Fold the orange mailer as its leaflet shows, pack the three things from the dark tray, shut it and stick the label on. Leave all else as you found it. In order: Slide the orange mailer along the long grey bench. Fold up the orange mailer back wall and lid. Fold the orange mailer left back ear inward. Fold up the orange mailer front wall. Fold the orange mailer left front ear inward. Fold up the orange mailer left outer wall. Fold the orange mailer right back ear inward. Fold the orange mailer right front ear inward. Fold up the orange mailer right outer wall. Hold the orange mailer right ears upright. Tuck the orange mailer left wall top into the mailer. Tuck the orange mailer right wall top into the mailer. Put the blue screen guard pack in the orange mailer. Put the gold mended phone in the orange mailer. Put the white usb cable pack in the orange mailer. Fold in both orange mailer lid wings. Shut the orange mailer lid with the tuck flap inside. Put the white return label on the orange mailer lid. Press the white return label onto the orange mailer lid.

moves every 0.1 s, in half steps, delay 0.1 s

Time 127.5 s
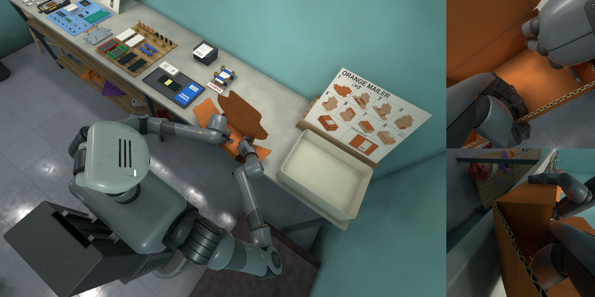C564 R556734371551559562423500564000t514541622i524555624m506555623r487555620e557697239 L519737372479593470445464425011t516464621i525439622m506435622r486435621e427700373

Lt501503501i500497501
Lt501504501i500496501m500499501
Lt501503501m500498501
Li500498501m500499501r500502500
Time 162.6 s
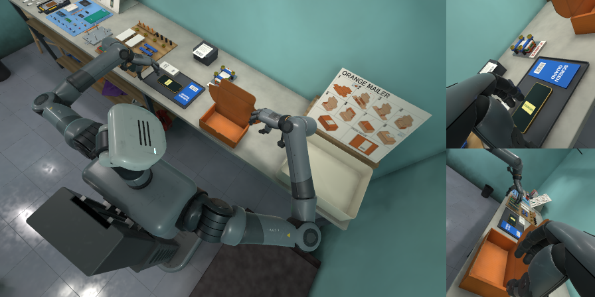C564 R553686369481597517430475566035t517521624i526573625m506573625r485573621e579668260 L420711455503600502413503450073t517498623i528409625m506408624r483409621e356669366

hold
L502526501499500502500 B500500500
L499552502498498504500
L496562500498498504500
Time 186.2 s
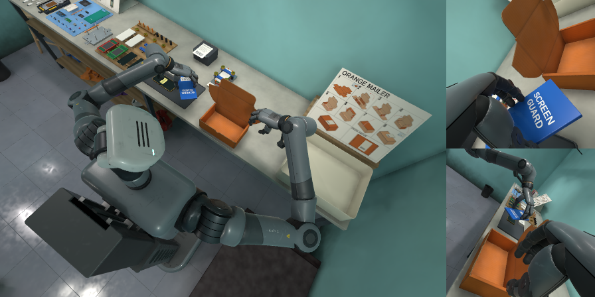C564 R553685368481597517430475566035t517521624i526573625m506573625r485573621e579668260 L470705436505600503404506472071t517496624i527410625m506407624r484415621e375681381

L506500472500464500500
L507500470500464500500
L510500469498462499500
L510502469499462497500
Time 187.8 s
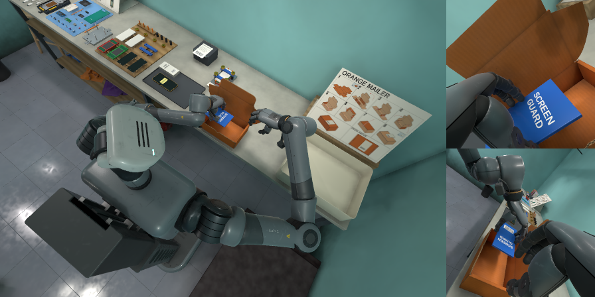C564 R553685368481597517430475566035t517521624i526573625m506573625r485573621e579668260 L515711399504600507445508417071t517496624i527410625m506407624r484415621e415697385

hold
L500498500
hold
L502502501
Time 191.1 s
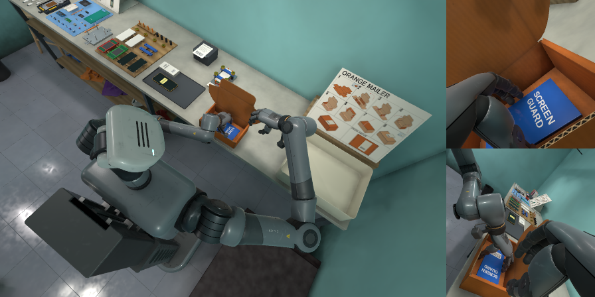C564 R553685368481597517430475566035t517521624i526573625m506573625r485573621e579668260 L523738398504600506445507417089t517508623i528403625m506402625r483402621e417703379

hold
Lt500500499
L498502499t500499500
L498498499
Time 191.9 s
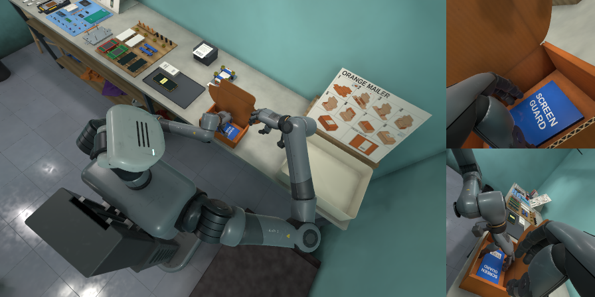C564 R553685368481597517430475566035t517521624i526573625m506573625r485573621e579668260 L523733398504600506445507417085t517504624i528404625m506403625r483403621e418702380

L491414500490500506500t500495500i500505500m500505500r500505500e514472524
L480410498492500507500t500497500i500503500m500504500r500504500e511474522
L470414497495500504500t500499500i500501500m500500499e499478518
L456416497t500497500i500503500m500501500
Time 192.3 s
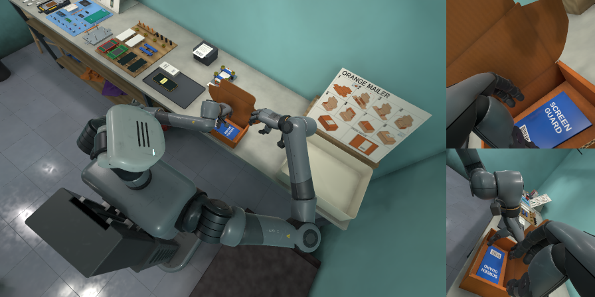C564 R553685368481597517430475566035t517521624i526573625m506573625r485573621e579668260 L520717398501600501444501417074t517499624i528409625m506408625r483408621e420698384

L441438516t499499500i500501500
L422470551t500498500i500502500m500502500
L411494579t499500500i500499500m500501500r500499500
L407500591m500499500
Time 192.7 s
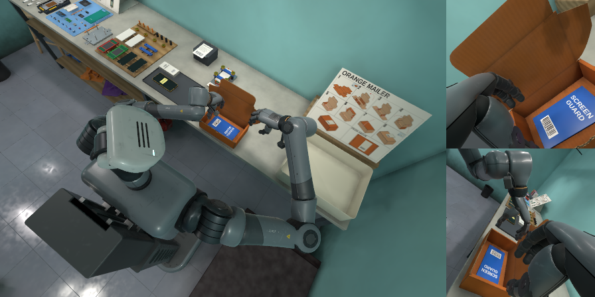C564 R553685368481597517430474566035t517521624i526573625m506573625r485573621e579668260 L506707404500600500444501417071t517497624i527410625m506409624r483409621e411695386

L408500589500502500500t500501500i500498500
L407498586
L407498586t500501500m500499500r500499500e421474486
L407498586500500500500i500499500
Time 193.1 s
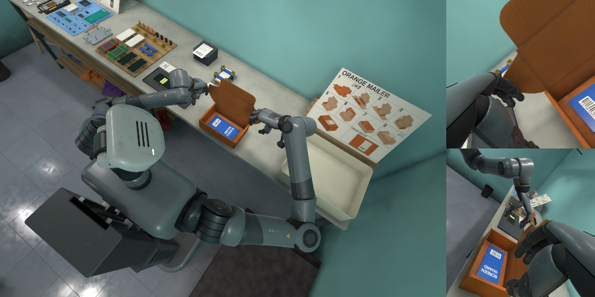C564 R553685368481597517430474566035t517521624i526573625m506573625r485573621e579668260 L483706425500600500443500418074t517498624i528409625m506408625r483408621e388691383

L407498586t500501500m500499500r500499500
L407498586i500499500
L407500588500502500500t500501500i500499500m500499500r500499500
L409500587i500499500
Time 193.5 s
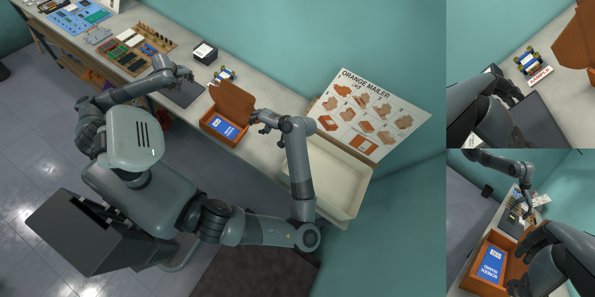C564 R553685368481597517430475566035t517521624i526573625m506573625r485573621e579668260 L464706444500600500442500418076t517499624i528408625m506407625r483407621e376686379

L407498586t500501500i500499500m500499500r500499500
L408498585i500499500r500499500
L408498585t500501500i500499500m500499500r500499500
L409498587502500501500i500499500r500499500
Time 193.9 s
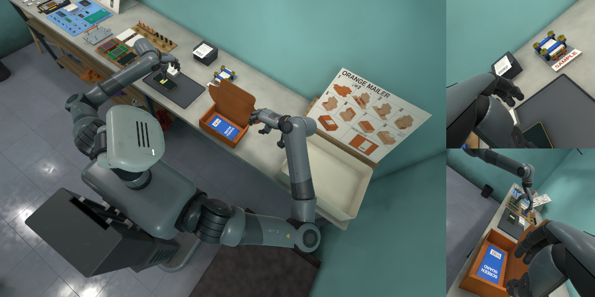C564 R553685368481597517430475566035t517521624i526573625m506573625r485573621e579668260 L444706463500600499442500419078t516500624i528407625m506406625r483406621e372681378

L430512566
L468536530
L493552505
L502558496
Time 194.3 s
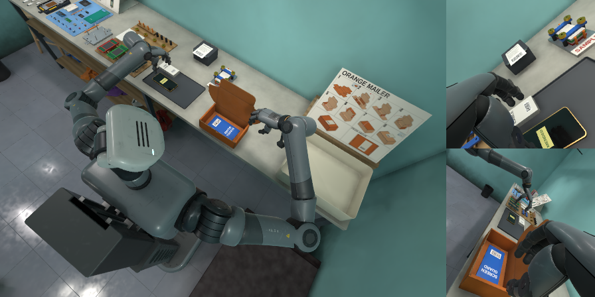C564 R553685368481597517430475566035t517521624i526573625m506573625r485573621e579668260 L434710471500600500442500419079t516501624i528406625m506406625r483406621e373680379

L501556498
L501550498
L500534500
hold
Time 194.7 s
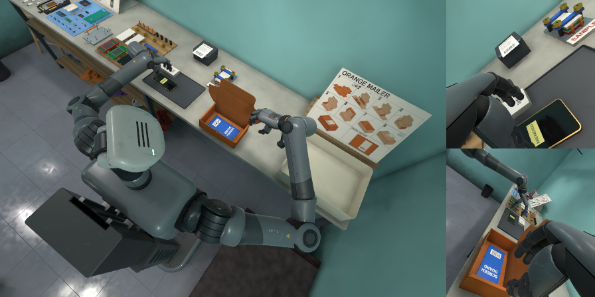C564 R553685368481597517430475566035t517521624i526573625m506573625r485573621e579668260 L434721471500600500442500419079t516501624i528406625m506406625r483406621e373685377

hold
hold
hold
L499512502500502500500t500501500
L499522502t501497500i500502500m500501500
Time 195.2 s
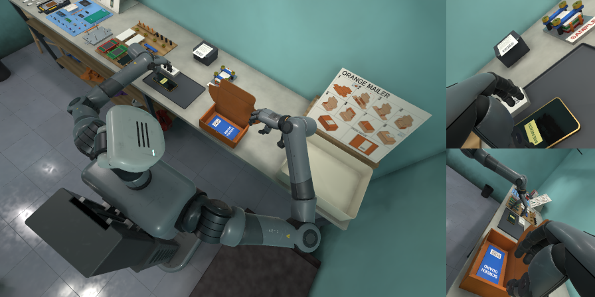C564 R553685368481597517430475566035t517521624i526573625m506573625r485573621e579668260 L435722471500600500442500419079t516501624i528406625m506406625r483406621e373686377

L501530503t500499500i500501500m500501500
L501532503t500497500i500502500
L501534503t500501500i500499500m500499500
L499534502m500499500
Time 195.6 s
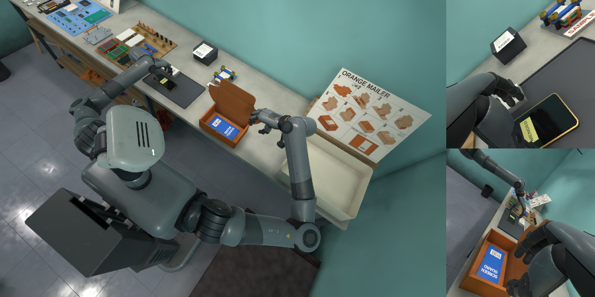C564 R553685368481597517430475566035t517521624i526573625m506573625r485573621e579668260 L435728472500600500441500419076t517499624i528407625m506407625r483406621e374687376

L499528502
L499520502
L500516500
L501516498
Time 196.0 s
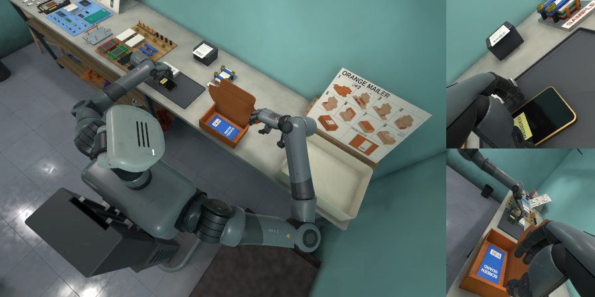C564 R553685368481597517430475566035t517521624i526573625m506573625r485573621e579668260 L434735472500600500441500419078t517500624i528406625m506406625r483406621e376690376

L500516500
L500516500
L500514500
L500514500
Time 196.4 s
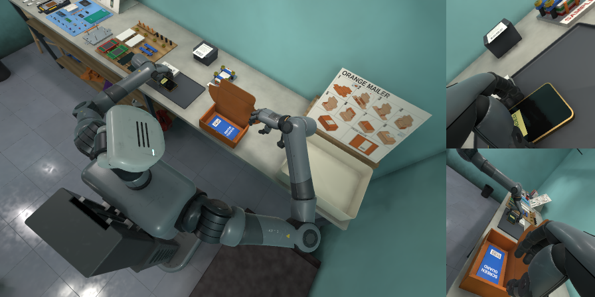C564 R553685368481597517430475566035t517521624i526573625m506573625r485573621e579668260 L434738472500600500441500419078t517500624i528406625m506406624r483406621e376691375

L500516500
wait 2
L498512499
L498508499t500498500i500502500m500503500r500503500
Lt500492500i499508500m500509500r501508500
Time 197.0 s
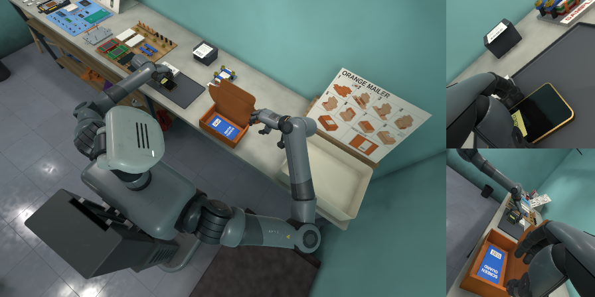C564 R553685368481597517430475566035t517521624i526573625m506573625r485573621e579668260 L435738472500600501441501419078t517501624i528406625m506407624r483406621e377691376

Lt500489500i499511500m500512500r501512500
Lt500488500i499511500m500512500r501512500
Lt501497500i500499500m500500501r500501500
L499508497t501488501i500502500m500501500r500501500
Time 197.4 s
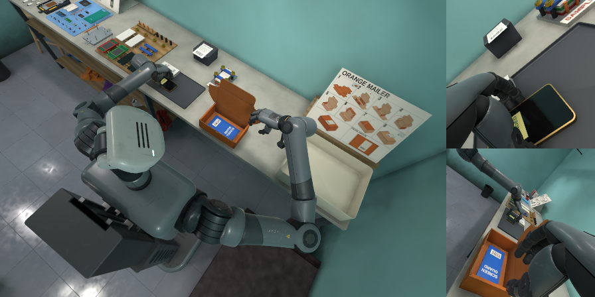C564 R553685368481597517430475566035t517521624i526573625m506573625r485573621e579668260 L435738473500600501441501419068t516499623i527414625m506414624r484415621e377691376

Lt501480501i500506500m500501500
Lt501478500i499509500m500503500
Li499510499m500506499
hold
hold
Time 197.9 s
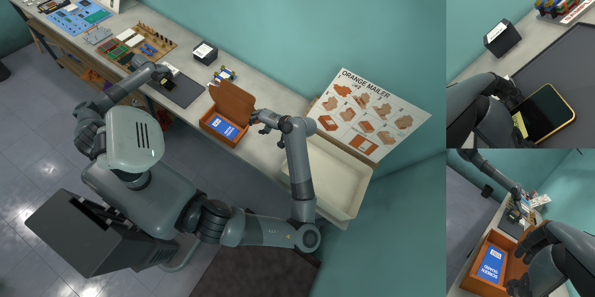C564 R553685368481597517430475566035t517521624i526573625m506573625r485573621e579668260 L434738472500600500441500419067t516497624i527414625m506413624r484414621e376691376

Li499509500
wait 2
L498504499
L498500499
L500496500
L500492500
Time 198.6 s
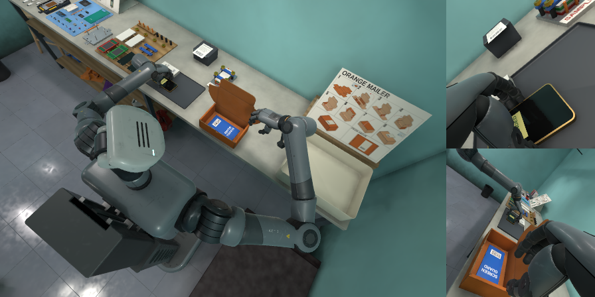C564 R553685368481597517430475566035t517521624i526573625m506573625r485573621e579668260 L434738472500600500441500419067t516497624i527414625m506413624r484414621e376691375

L500484500
L500478500
L500474500
L500470500
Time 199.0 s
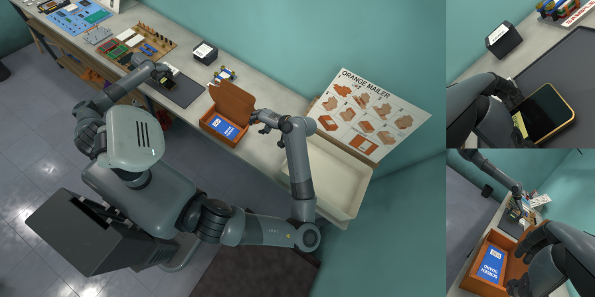C564 R553685368481597517430475566035t517521624i526573625m506573625r485573621e579668260 L434735472500600500441500419067t516497624i527414625m506413624r484414621e376690376

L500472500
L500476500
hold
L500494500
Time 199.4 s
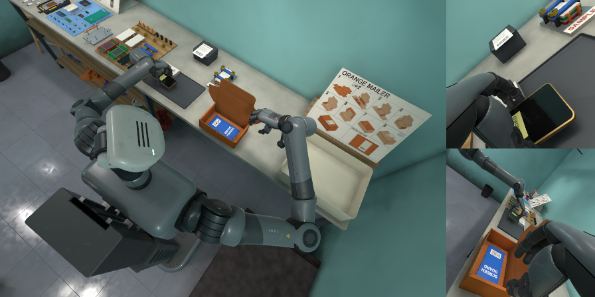C564 R553685368481597517430475566035t517521624i526573625m506573625r485573621e579668260 L434729472500600500441500419067t516497624i527414625m506413624r484414621e375688376

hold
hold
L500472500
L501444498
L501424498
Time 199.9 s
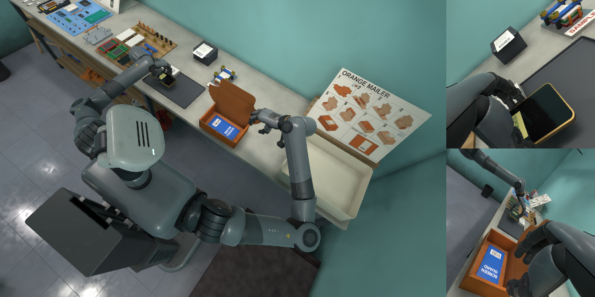C564 R553685368481597517430475566035t517521624i526573625m506573625r485573621e579668260 L435724472500600500441500419067t516497624i527413625m506413624r484414621e374686377

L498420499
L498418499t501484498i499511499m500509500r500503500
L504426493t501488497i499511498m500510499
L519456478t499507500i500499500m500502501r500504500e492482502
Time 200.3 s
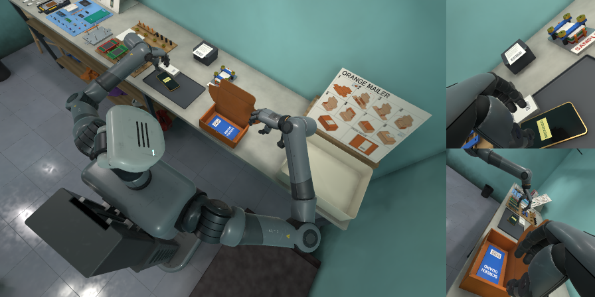C564 R553685368481597517430475566035t517521624i526573625m506573625r485573621e579668260 L435707472500600500441500419028t518472622i526429624m506425624r484418621e373680380

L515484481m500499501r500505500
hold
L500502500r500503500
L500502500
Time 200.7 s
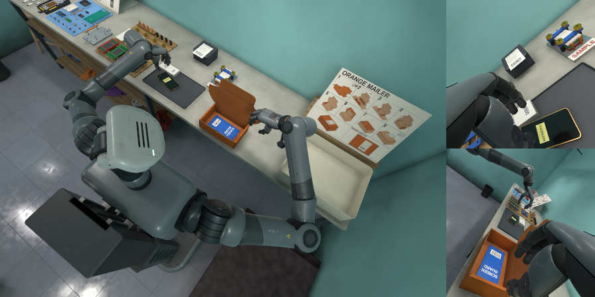C564 R553685368481597517430475566035t517521624i526573625m506573625r485573621e579668260 L437705469500600500441500419043t517482623i526424624m506424624r485422621e372679379

L490510493500504500500
L478524481500508500500
L469540474500512500500
L463546471500514500500
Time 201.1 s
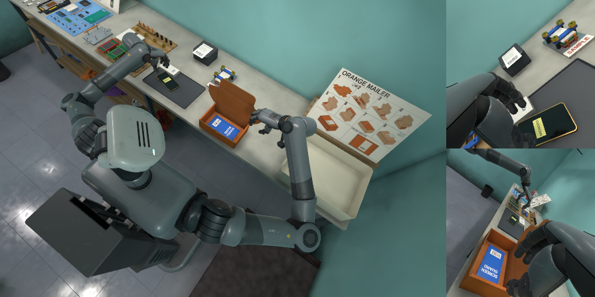C564 R553685368481597517430475566035t517521624i526573625m506573625r485573621e579668260 L434708467500600500438500422043t517483623i526424624m506424624r485423621e370680377

L462550470500514500500
L463550468500514500500
L466546470500514500500
L469540474500514500500
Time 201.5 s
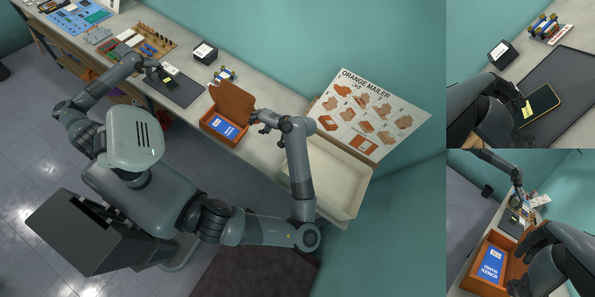C564 R553685368481597517430475566035t517521624i526573625m506573625r485573621e579668260 L426719460500600501430500429043t517483623i526424624m506424624r485423621e363683369

L479526484
L492510493
hold
hold
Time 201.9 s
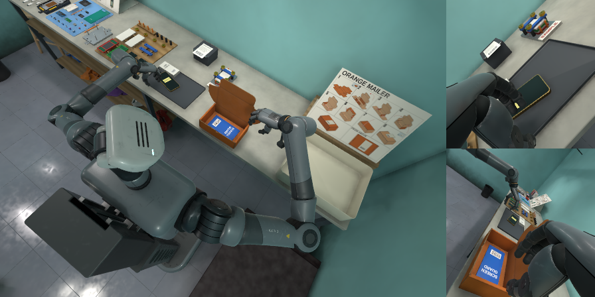C564 R553685368481597517430475566035t517521624i526573625m506573625r485573621e579668260 L422723457500600500426500432043t517483623i526424624m506424624r485423621e361684364

L500500500
Lt508497501i501493501m500498501
Lt533481497i502480499m500486503r499493501
Lt551459484i505452487m500460500r497472499
Lt544441467i506446476m500443489r496453491
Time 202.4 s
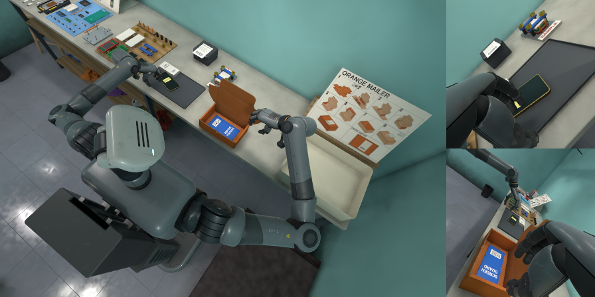C564 R553685368481597517430475566035t517521624i526573625m506573625r485573621e579668260 L422723457500600500427500432045t539473623i528409625m506414627r484418622e361684365

Lt513435456i504462478m500443475r495450482
Lt491452466i502483486m500465478r497467483
Li501493493r498485489
Lt491492495i501495494m500494494r499492492
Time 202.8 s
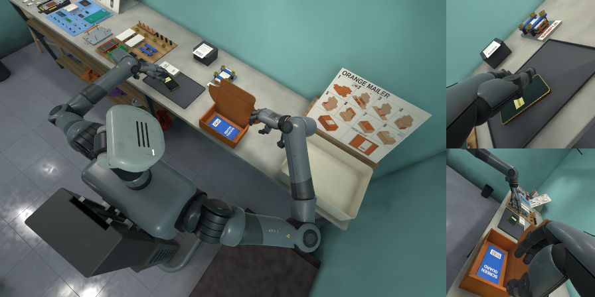C564 R553685368481597517430475566035t517521624i526573625m506573625r485573621e579668260 L423723457500600500427500432033t570407580i533362602m506353607r479366607e361684365

Lt494496498r499493493
L500514500
L500532500r500498497
L501548498t499500500
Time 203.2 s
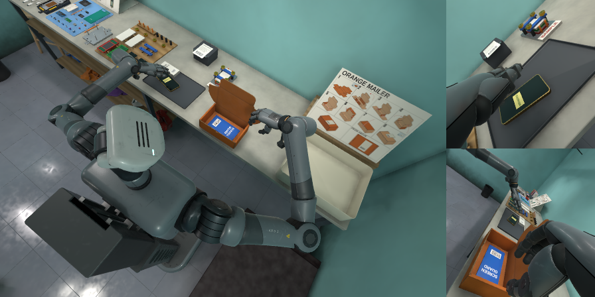C564 R553685368481597517430475566035t517521624i526573625m506573625r485573621e579668260 L423724457500600500427500432029t560397574i533358596m506347601r478356598e361684364

L501554498
L500556500t499500500
L500550500500502500500
L500540500
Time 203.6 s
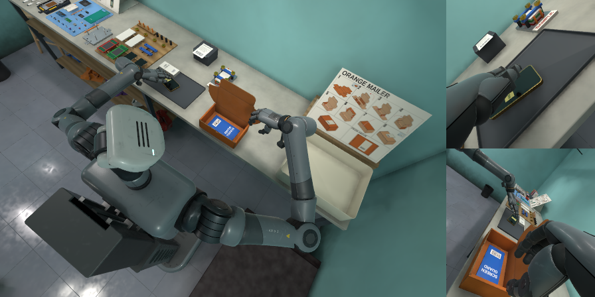C564 R553685368481597517430475566035t517521624i526573625m506573625r485573621e579668260 L423735457500600500427500432029t558397574i533357596m506347601r478356597e363688363

L500528500500500500500
L500522500
L501520498
L501516498
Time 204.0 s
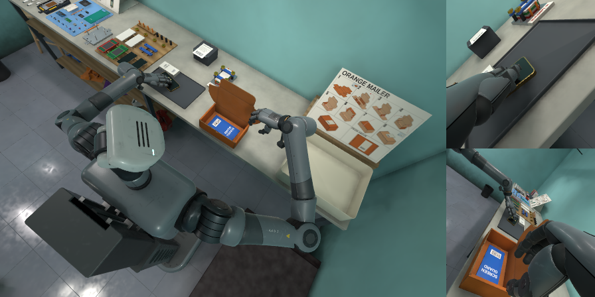C564 R553685368481597517430475566035t517521624i526573625m506573625r485573621e579668260 L422742457500600500426500433029t558397574i533357596m506346600r478356597e364691363

Lm500502503
L496508495m500503504
L488508489r500501501
L484506484m500505506r500501502
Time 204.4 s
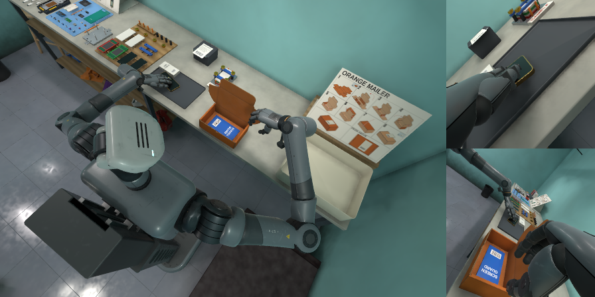C564 R553685368481597517430475566035t517521624i526573625m506573625r485573621e579668260 L422743457501600502426502432030t558397574i533357596m506344598r478356596e363691361

L480506482i500501502m500506507
L482506483i500500501r500501501
L483506486m500507508r500501501
L487506491
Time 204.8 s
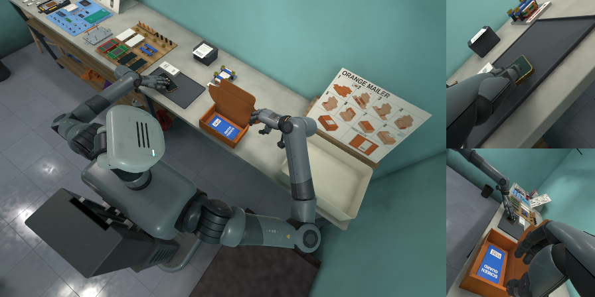C564 R553685368481597517430475566035t517521624i526573625m506573625r485573621e579668260 L419743454501600502426502433030t558397574i533357596m506344598r478356597e361691358

Lm500507508
Lm500508508
L497508496m500508509
Lm500508509
Lm500508509
L498496499i500500499m500509510
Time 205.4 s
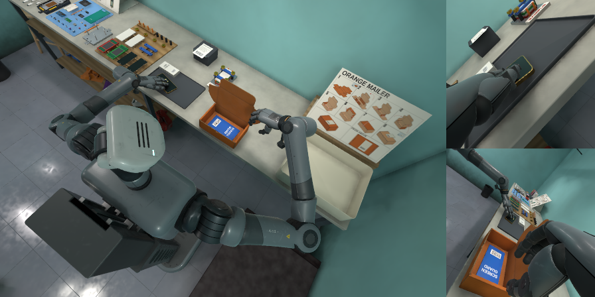C564 R553685368481597517430475566035t517521624i526573625m506573625r485573621e579668260 L418743453501600502426502433030t558397574i533357596m506345599r478356597e360690358

L500470500
L511452513i500500499m500509509
L532450533i500500501m500501501r500499499
L547456551i500500501m500495495
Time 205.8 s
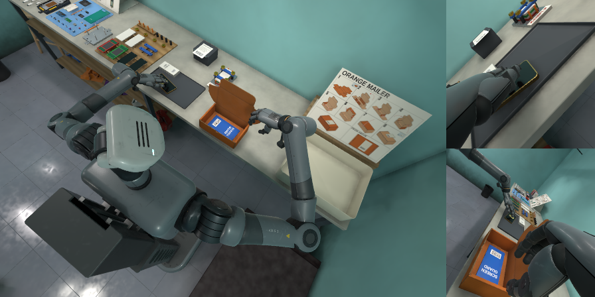C564 R553685368481597517430475566035t517521624i526573625m506573625r485573621e579668261 L420736455500600500426501433025t558397574i533357596m506354609r478356598e361688362

L555464557m500493493
L554468555
L548470549
L535476535
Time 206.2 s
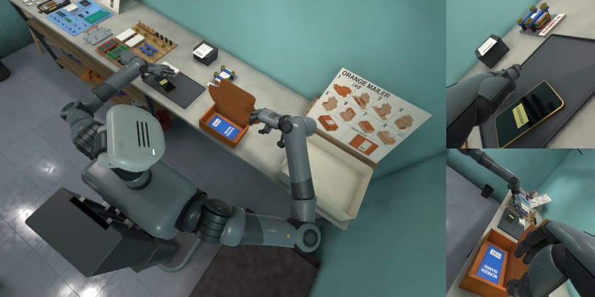C564 R553685368481597517430475566035t517521624i526573625m506573625r485573621e579668260 L431729467500600500426500432028t558397574i533358598m506348602r478355597e372686375

L516488516
hold
hold
hold
